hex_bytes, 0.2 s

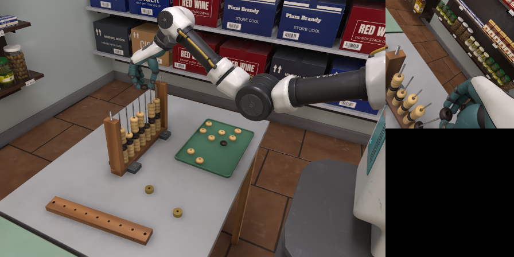R -131 417 840, 0 100 0, -100 0 3, 18, tips 15 31 124, 22 66 125, 4 64 125, -12 60 122, -28 62 109. Base. Camera 650, 3 57 82, 100 -4 0

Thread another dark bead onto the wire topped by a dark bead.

80A7F7809800800800F608077F780C800800800800800800800800800800800800800800800
